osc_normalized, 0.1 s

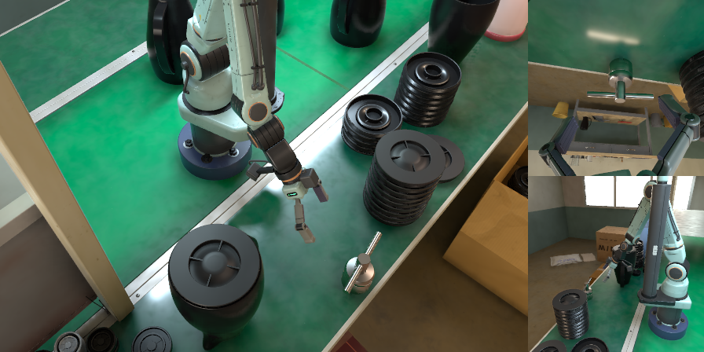R 145 319 156, 5 57 -82, -97 -18 -19, 92. Camera 593 450 915, -52 -28 -81, -48 87 1

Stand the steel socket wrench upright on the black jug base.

[-0.016, 0.023, -0.052, 0.033, 0.038, -0.085, -1.00]
